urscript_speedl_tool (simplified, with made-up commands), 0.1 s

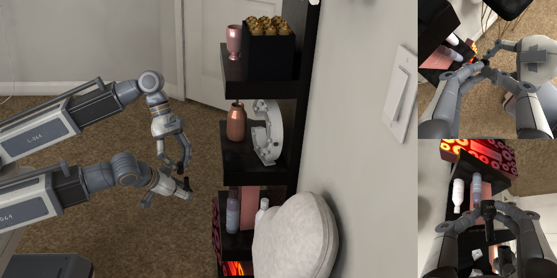R -67 760 997, 57 66 49, -66 0 75, 21, tips 0 -19 144, 12 19 146, -12 19 146. L -84 677 1019, 30 88 -37, -76 -1 -65, 11, tips 0 15 145, 12 -14 147, -12 -13 146. Camera 967, 0 50 86, 100 0 0

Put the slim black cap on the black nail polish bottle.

right: speedl(in_tool([0.000, 0.000, 0.000, 0.00, 0.00, 0.00]), a=5)
right: rq_move(243)
right: set_thumb([0.000, 0.000, 0.000])
right: set_index([0.000, 0.000, 0.000])
right: set_middle([0.000, 0.000, 0.000])
left: speedl(in_tool([0.032, -0.035, 0.014, -0.59, 0.12, 0.10]), a=5)
left: rq_move(255)
left: set_thumb([0.000, 0.000, 0.000])
left: set_index([0.000, 0.000, 0.000])
left: set_middle([0.000, 0.000, 0.000])
